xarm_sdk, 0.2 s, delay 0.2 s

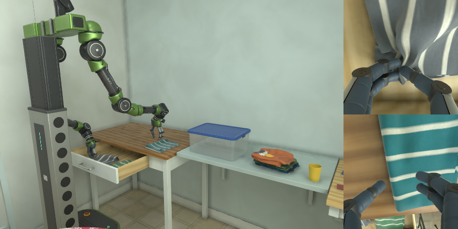R 577 -254 848, 0 0 -100, -7 -100 0, 51, tips 0 -34 145, 12 33 146, -12 34 146. L 260 143 695, 7 0 -100, -8 -100 -1, 0, tips 0 7 142, 12 -9 145, -12 -8 145. Base. Camera -814 -1507 1400, 77 61 -20, 62 -79 -2
right.set_servo_cartesian([576.6, -254.1, 847.8, -179.9, -0.1, -4.0])
right.set_gripper_position(343)
right.move_thumb(0.0, -34.4, 145.5)
right.move_index(11.5, 33.3, 146.2)
right.move_middle(-11.5, 33.9, 146.5)
left.set_servo_cartesian([260.2, 143.5, 694.8, -179.6, -3.9, -4.8])
left.set_gripper_position(0)
left.move_thumb(0.0, 7.1, 142.1)
left.move_index(11.5, -8.6, 145.3)
left.move_middle(-11.5, -8.2, 144.7)
base.move(0.0, 0.0, 0.0)

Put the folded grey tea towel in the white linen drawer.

right.set_servo_cartesian([576.5, -254.3, 847.7, -180.0, -0.1, -4.0])
right.set_gripper_position(341)
right.move_thumb(0.0, -34.9, 145.4)
right.move_index(11.5, 33.4, 146.1)
right.move_middle(-11.5, 33.6, 146.5)
left.set_servo_cartesian([262.0, 142.1, 692.2, -179.7, -4.0, -4.7])
left.set_gripper_position(1)
left.move_thumb(0.0, -1.9, 138.1)
left.move_index(11.5, -0.1, 141.9)
left.move_middle(-11.5, -0.5, 141.5)
